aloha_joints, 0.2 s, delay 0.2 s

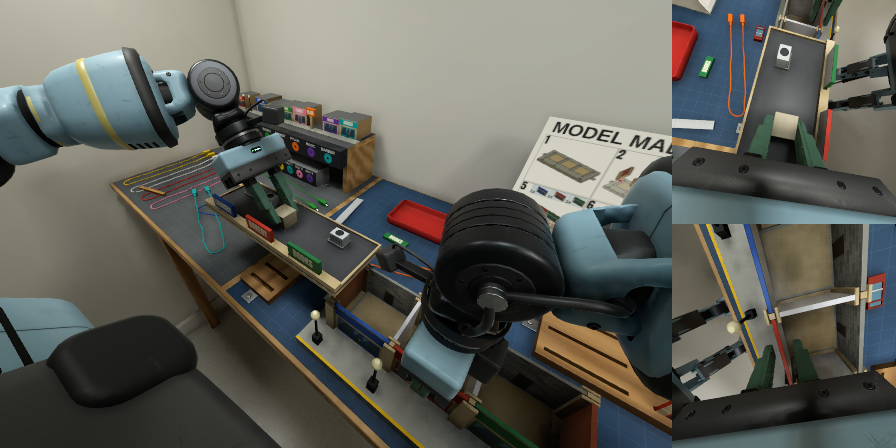R joints 142 9 -100 111 -73 77 15, 376 26 51, 1 0 -100, 99 -11 1, 26. L joints -19 108 58 104 135 -79 110, 455 320 126, -6 -57 -82, -99 11 0, 30. Torso joints 346. Base. Camera 206 47 388, 65 43 -63, 55 -84 0
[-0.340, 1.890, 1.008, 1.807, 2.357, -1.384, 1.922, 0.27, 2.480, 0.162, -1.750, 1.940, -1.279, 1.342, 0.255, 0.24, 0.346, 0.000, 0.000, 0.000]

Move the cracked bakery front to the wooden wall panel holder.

[-0.340, 1.890, 1.009, 1.806, 2.359, -1.386, 1.922, 0.00, 2.480, 0.162, -1.750, 1.940, -1.279, 1.342, 0.255, 0.00, 0.346, 0.000, 0.000, 0.000]
